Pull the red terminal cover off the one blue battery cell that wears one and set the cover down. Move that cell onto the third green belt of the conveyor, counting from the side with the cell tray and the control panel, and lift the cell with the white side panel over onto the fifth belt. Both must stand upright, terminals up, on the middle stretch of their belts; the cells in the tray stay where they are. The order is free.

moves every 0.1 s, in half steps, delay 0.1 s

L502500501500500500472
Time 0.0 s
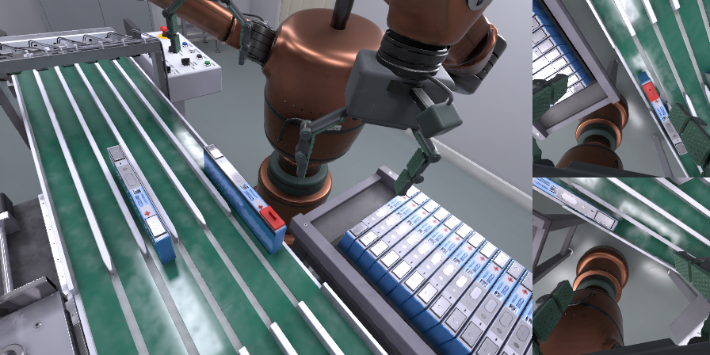C545 R473569411500600500401500514138e418544465 L538575327500600500401500514138e595547385

L498504503500492500500
L492510507500480500460e506490502
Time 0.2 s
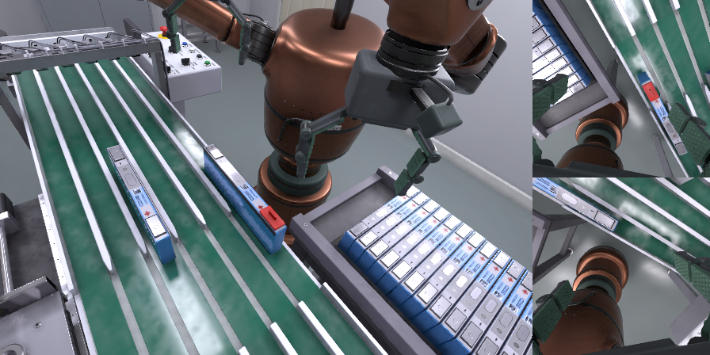C545 R473569411500600500401500514138e418544465 L538575327500600500401500514133e595547385

L483522512500468500460e512492501
R502498501 L473534520500462500460e515486504
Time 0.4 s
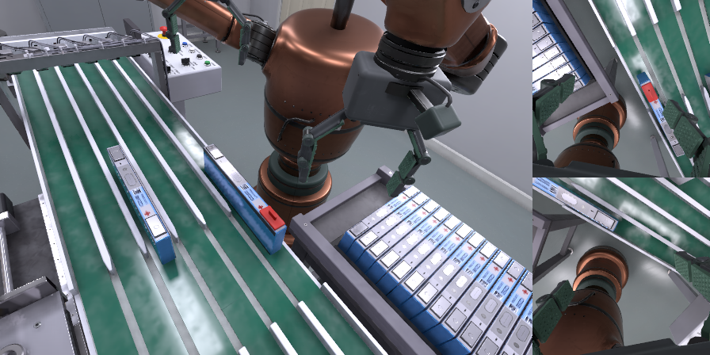C545 R473570411500600500401500514138e418544465 L537576327500600500400500510121e596547385

L461548528500458500460e513488502
L452564534500458500460e515490504
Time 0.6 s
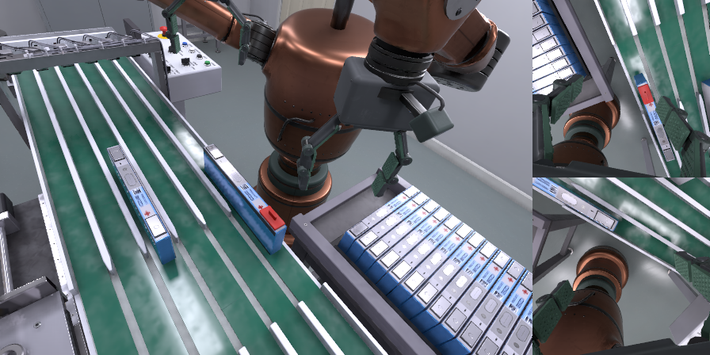C545 R473569411500600500401500514138e418544465 L535579329501600500400501500103e596546385

L444574538500456500460e507500500
L440580543500456503460e505508494
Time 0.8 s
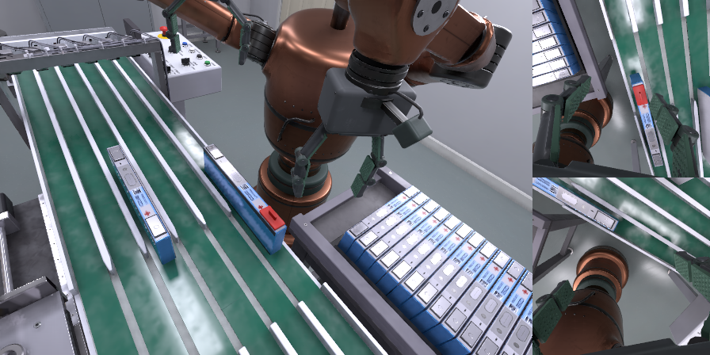C545 R473569411500600500401500514138e418544465 L531583331501600500401501488085e597545385

L436582545500456503460
L436584545500458503460
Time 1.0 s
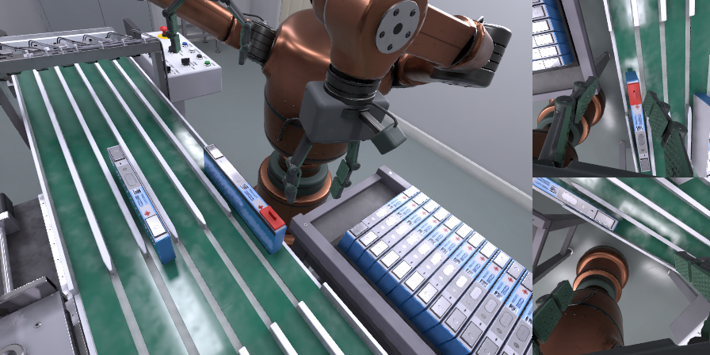C545 R473569411500600500401500514138e418544465 L527589334501600500403501477066e597545385

L440578543502458501460
L446570539502458501467
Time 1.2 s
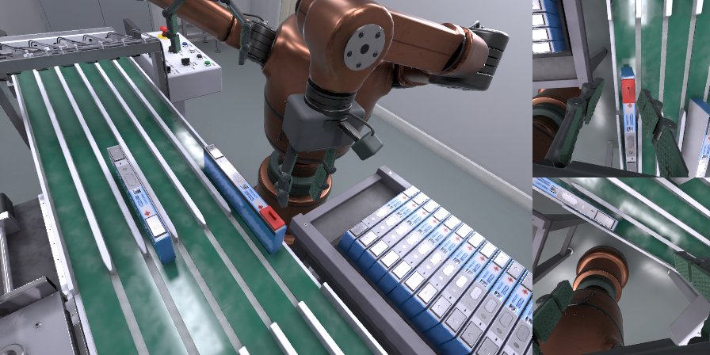C545 R473569411500600500401500514138e418544465 L522596338500600500406500466048e597546384

L457556530502456501500
L468542523500456500500
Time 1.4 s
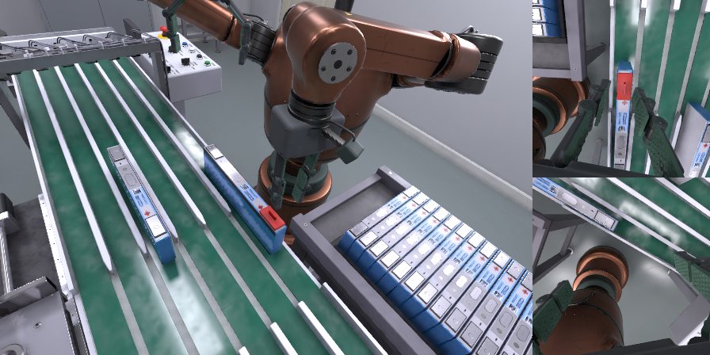C545 R473569411500600500401500514138e418544465 L518601340500600500410500456030e596548384

L479526514499464502500
L488514509
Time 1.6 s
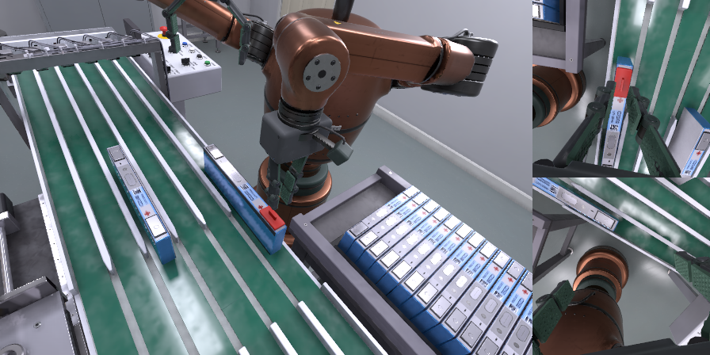C545 R473569411500600500401500514138e418544465 L516604342500600500416501446020e594549384

hold
hold
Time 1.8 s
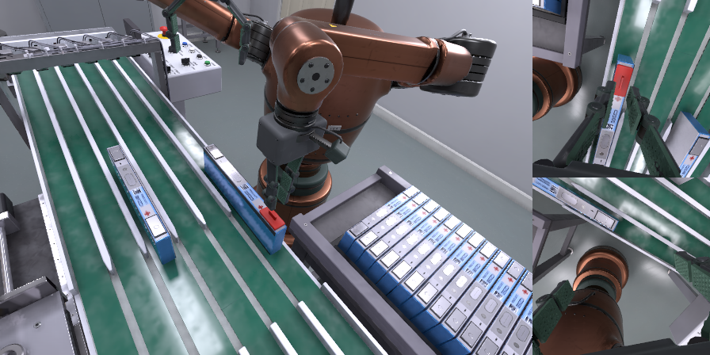C545 R473569411500600500401500514138e418544465 L514606343500600500420500441020e594550384

hold
hold
L502498501
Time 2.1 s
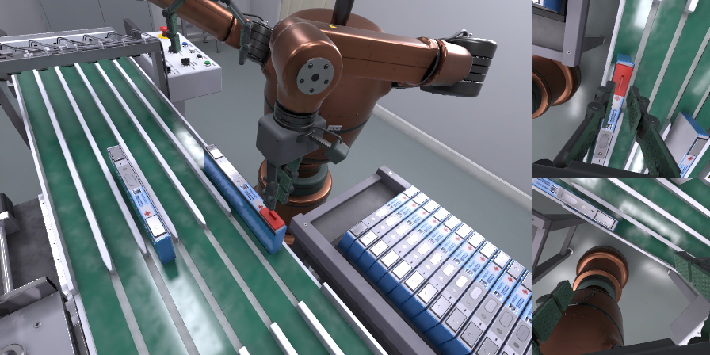C545 R473569411500600500401500514138e418544465 L514606343500600500420500440020e594550384

hold
hold
L503498502
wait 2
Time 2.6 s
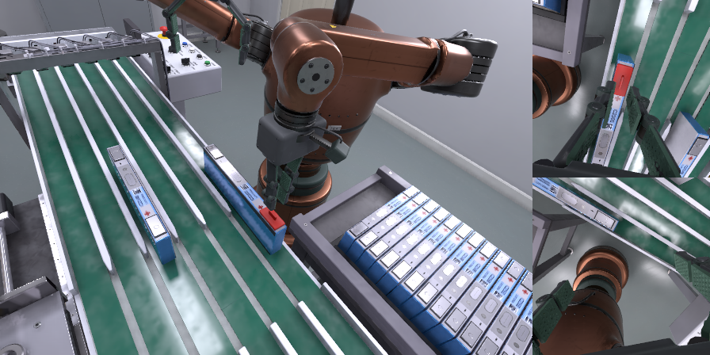C545 R473569411500600500401500514138e418544465 L515606343500600500420500440020e594550384

hold
hold
L500510500
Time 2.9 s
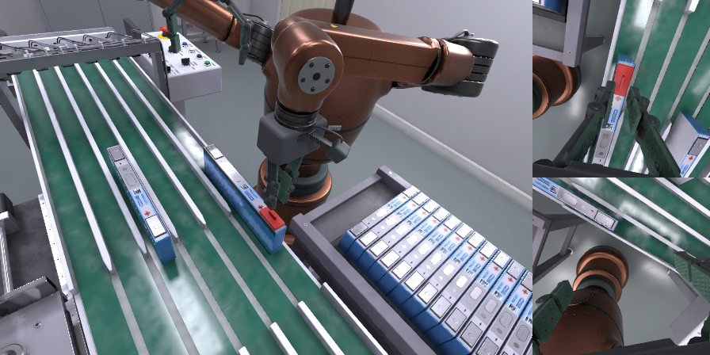C545 R473569411500600500401500514138e418544465 L515605343500600500420500440020e595550384

L500524500
L500544500
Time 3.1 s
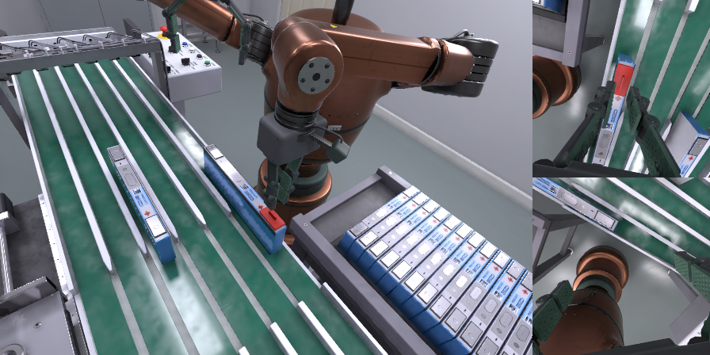C545 R473569411500600500401500514138e418544465 L515606343500600500420500440020e595550384

L500558500e504520488
L500556500
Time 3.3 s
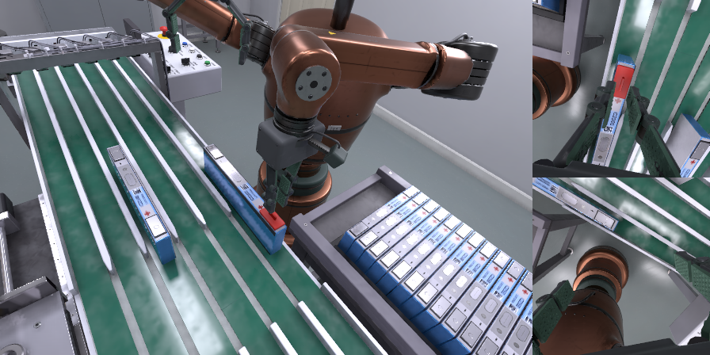C545 R473569411500600500401500514138e418544465 L515609343500600500420500440020e595551383

L500546500
L500528500
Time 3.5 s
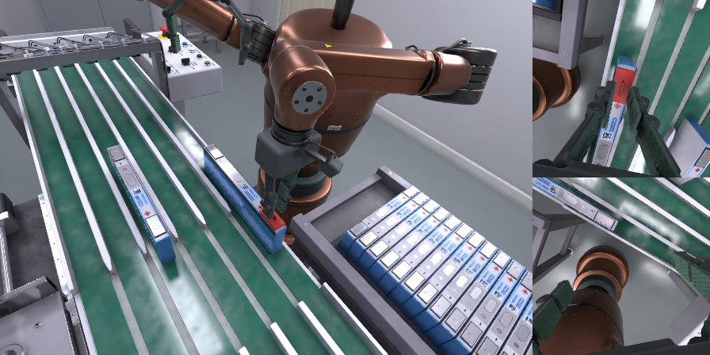C545 R473569411500600500401500514138e418544465 L514614343500600500420500440020e595553382

hold
hold
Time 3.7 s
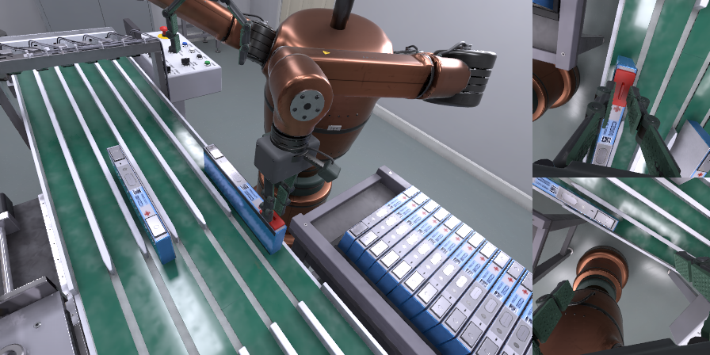C545 R473569411500600500401500514138e418544465 L514616343500600500420500440020e596554382

L502502501500500500480
hold
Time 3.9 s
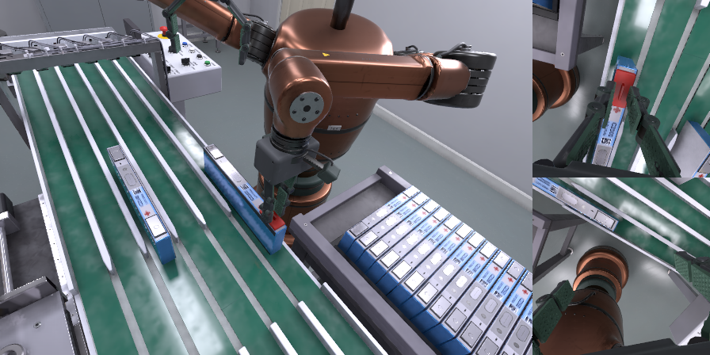C545 R473569411500600500401500514138e418544465 L514616343500600500420500440019e596554382

hold
hold
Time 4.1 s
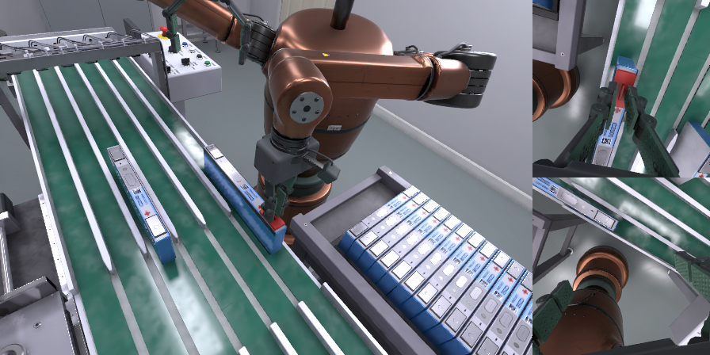C545 R473569411500600500401500514138e418544465 L515616343500600500420500441006e596554381

hold
hold
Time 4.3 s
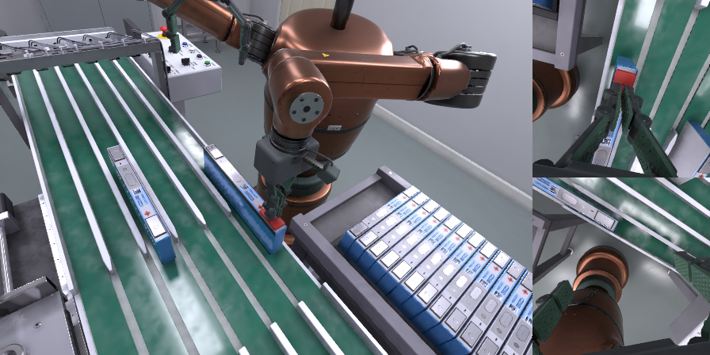C545 R473569411500600500401500514138e418544465 L514617343500600500420500440003e596554381

hold
hold
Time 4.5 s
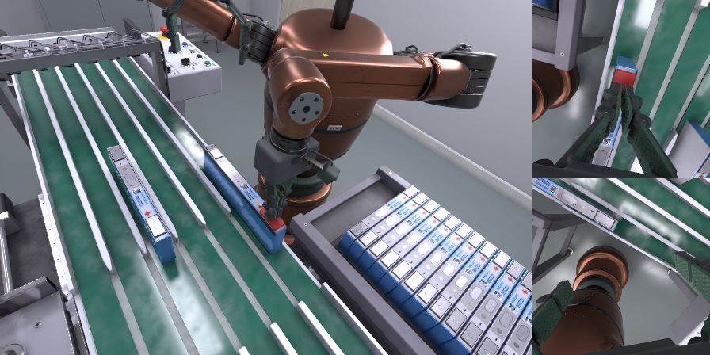C545 R473569411500600500401500514138e418544465 L514617343500600500420500440003e596554381

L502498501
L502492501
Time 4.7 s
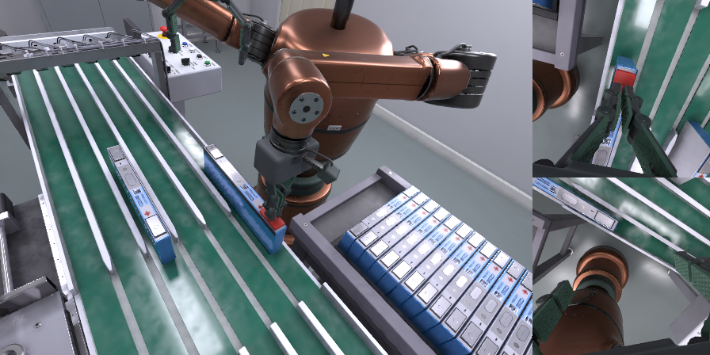C545 R473569411500600500401500514138e418544465 L514617343500600500420500440002e596554381

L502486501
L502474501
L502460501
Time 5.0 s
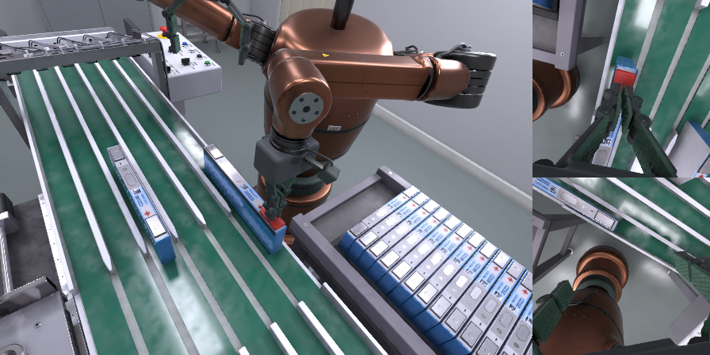C545 R473569411500600500401500514138e418544465 L514616343500600500420500440002e596554381

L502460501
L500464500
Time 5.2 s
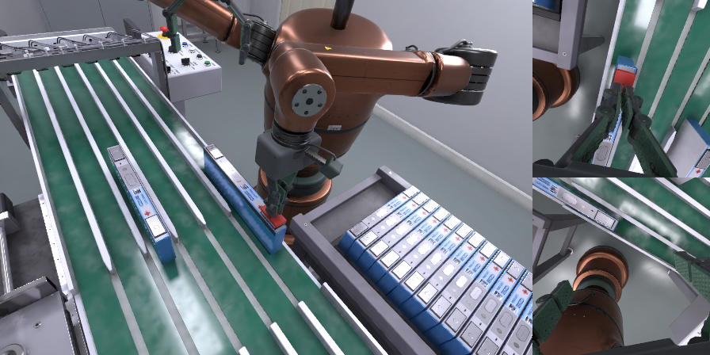C545 R473569411500600500401500514138e418544465 L515612343500600500420500440004e595552382

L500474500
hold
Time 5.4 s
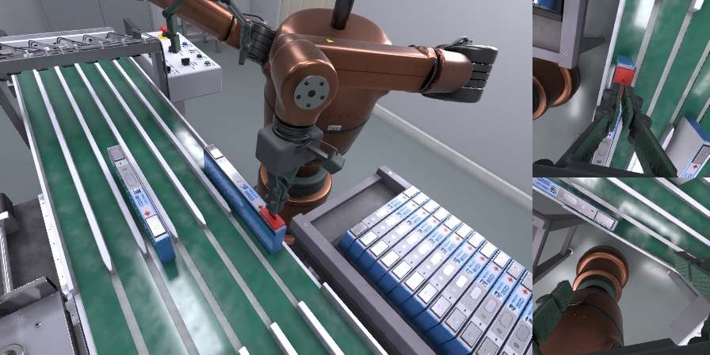C545 R473569411500600500401500514138e418544465 L515610343500600500420500440004e595552382

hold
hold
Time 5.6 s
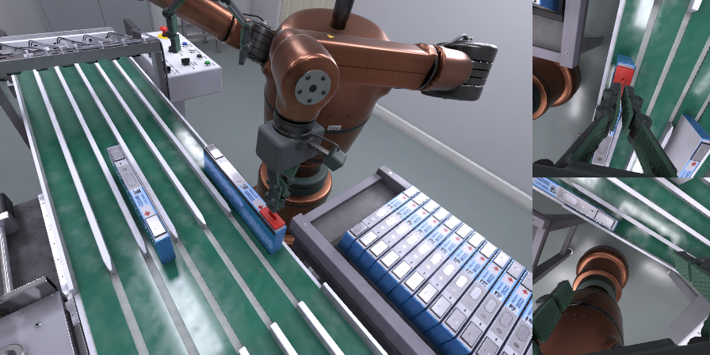C545 R473569411500600500401500514138e418544465 L515609343500600500420500440004e595551383

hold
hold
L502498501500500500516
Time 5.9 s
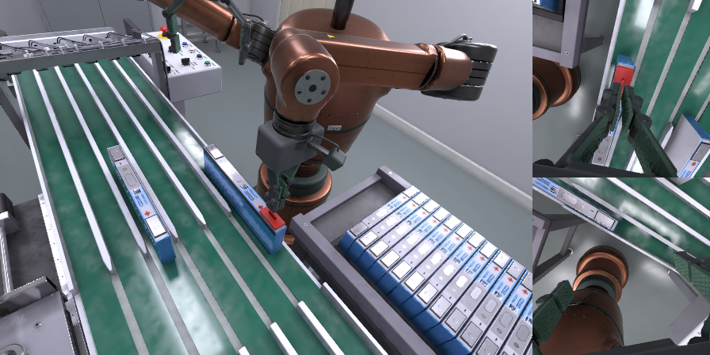C545 R473569411500600500401500514138e418544465 L515609343500600500420500440004e595551383

hold
hold
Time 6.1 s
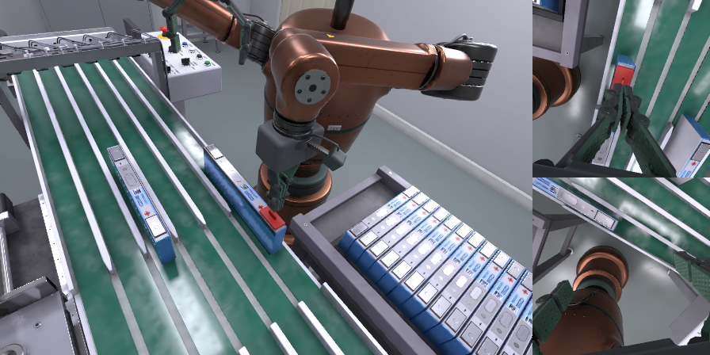C545 R473569411500600500401500514138e418544465 L515609343500600500420500441001e595551383

hold
hold
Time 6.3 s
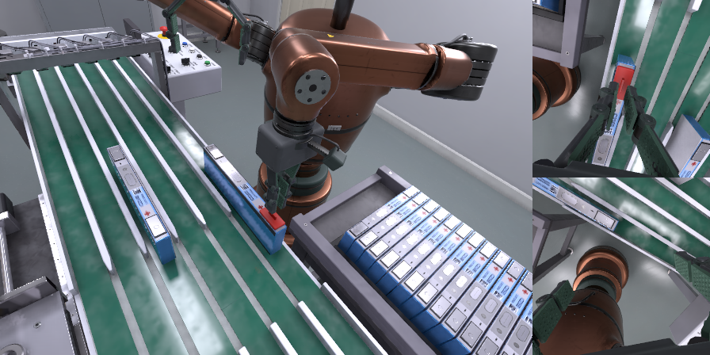C545 R473569411500600500401500514138e418544465 L515609343500600500420500441017e595551383

hold
L500500500
L500508500
L500516500
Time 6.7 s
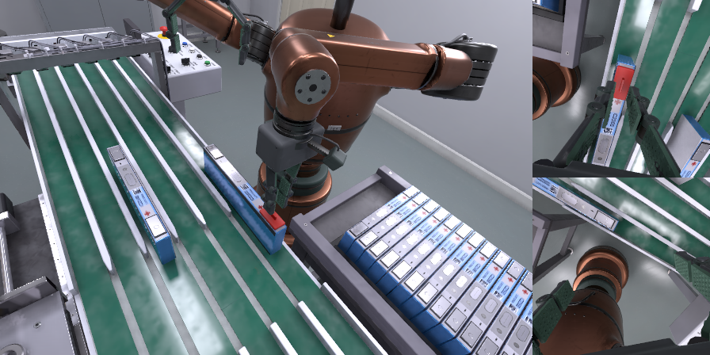C545 R473569411500600500401500514138e418544465 L515609343500600500420500441020e595551383

L502530501
L502538501
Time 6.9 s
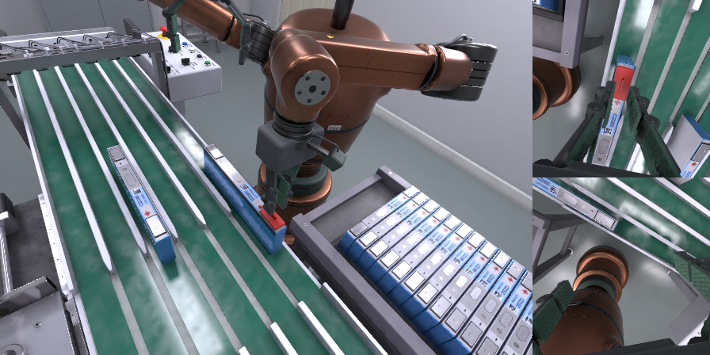C545 R473569411500600500401500514138e418544465 L515610343500600500420500440020e595551383

L502536501
L500530500
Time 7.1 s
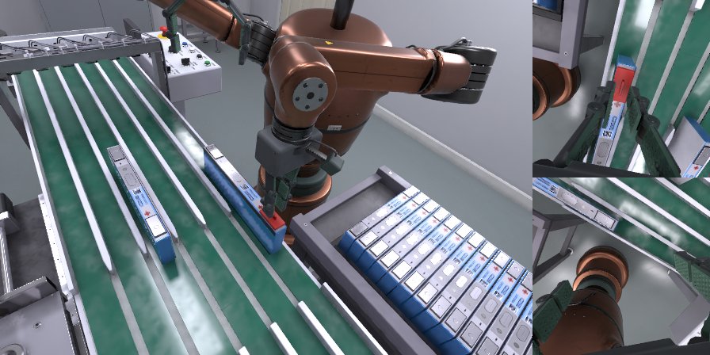C545 R473569411500600500401500514138e418544465 L515612343500600500420500441020e595553382

L500520500
hold
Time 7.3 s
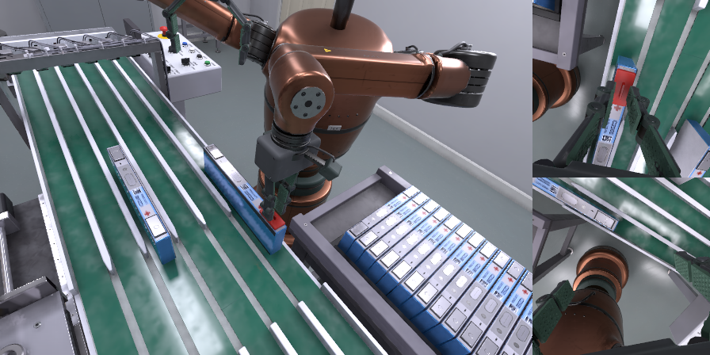C545 R473569411500600500401500514138e418544465 L515615343500600500420500441020e596554382

hold
L502500501500500500480
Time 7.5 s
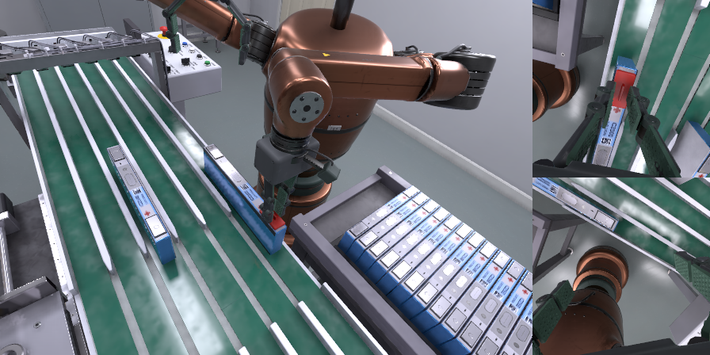C545 R473569411500600500401500514138e418544465 L514616343500600500420500441020e596555381

hold
hold
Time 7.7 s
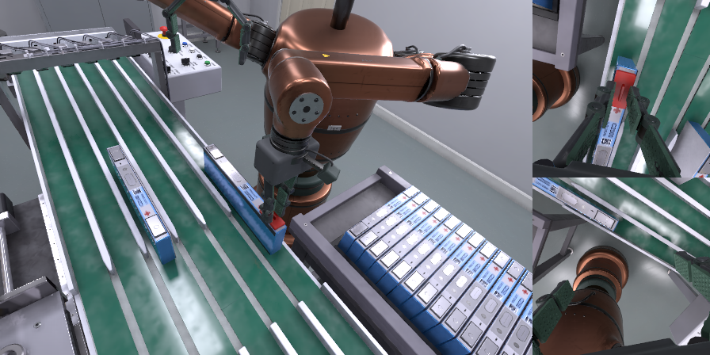C545 R473569411500600500401500514138e418544465 L515617343500600500420500441020e596555381

hold
hold
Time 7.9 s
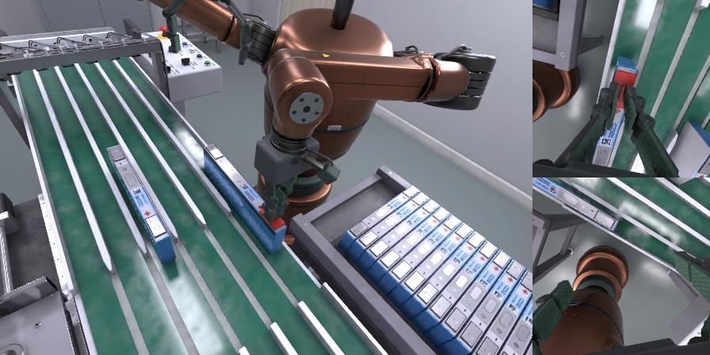C545 R473569411500600500401500514138e418544465 L515617343500600500420500441004e596555381

hold
hold
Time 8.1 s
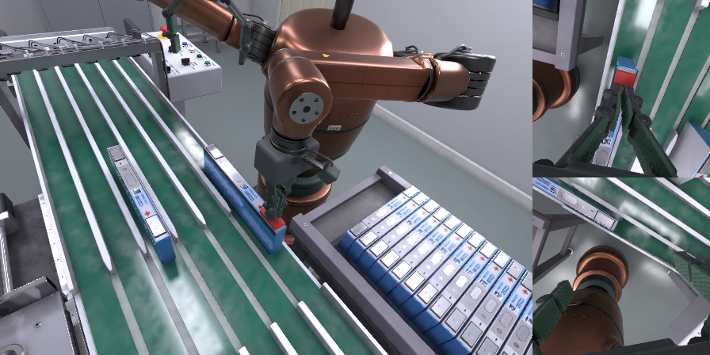C545 R473569411500600500401500514138e418544465 L515617343500600500420500441003e596555381

hold
hold
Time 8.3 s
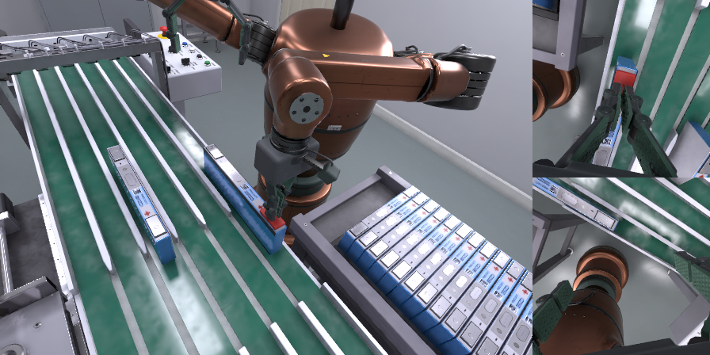C545 R473569411500600500401500514138e418544465 L515617343500600500420500441003e596555381

L502492501
L502486501
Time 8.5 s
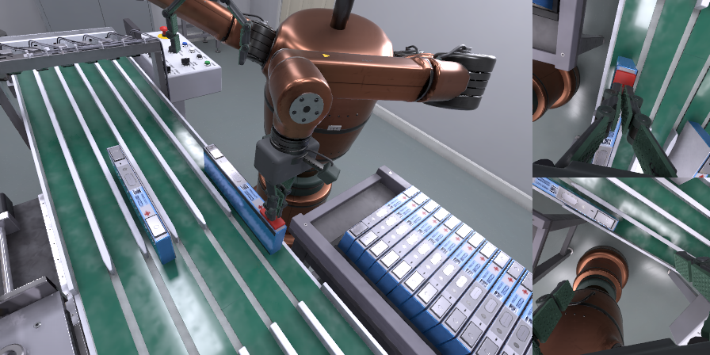C545 R473569411500600500401500514138e418544465 L515617343500600500420500441002e596555381

L502474501e492480507
L500464500
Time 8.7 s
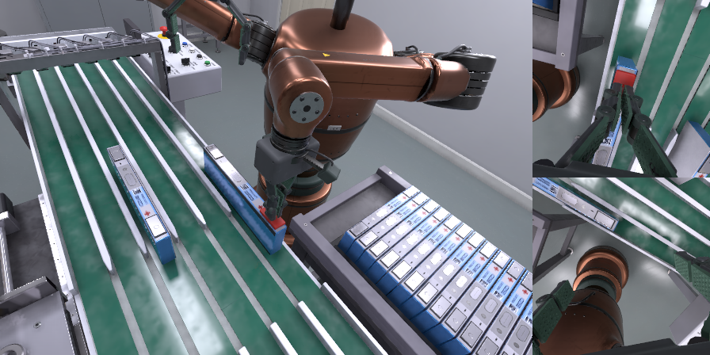C545 R473569411500600500401500514138e418544465 L515616343500600500420500441002e596554381

L500460500
L499464502
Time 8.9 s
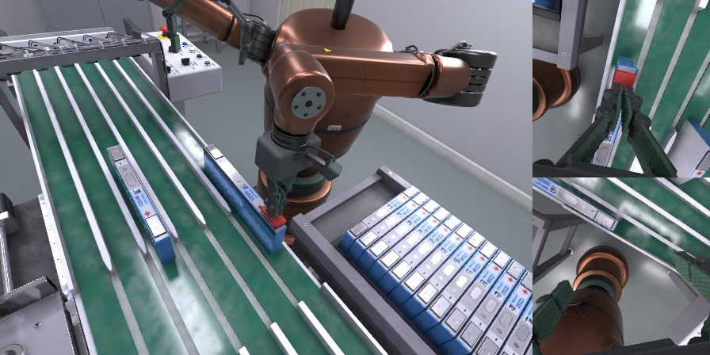C545 R473569411500600500401500514138e418544465 L515614343500600500420500440002e595553382

L499474502
hold
